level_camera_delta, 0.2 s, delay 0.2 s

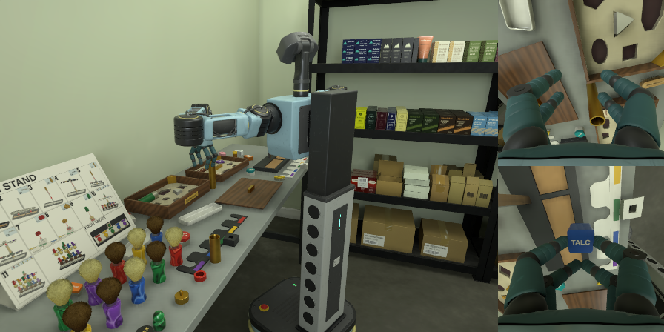R 174 424 1726, 1 100 0, 85 0 -52, 28, tips 19 -22 130, 19 22 131, -19 7 126, -19 -7 127. L -197 408 1332, 1 100 1, -80 0 59, 52, tips 19 34 131, 19 -34 131, -19 -34 131, -19 34 131. Base. Camera 553, 0 30 95, 100 1 0

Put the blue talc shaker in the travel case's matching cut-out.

R385505469499516501486t500510497i500484495m500498499r500502499 L500503493499501500501t500500500i500500500m500500500r500500500 B500500500
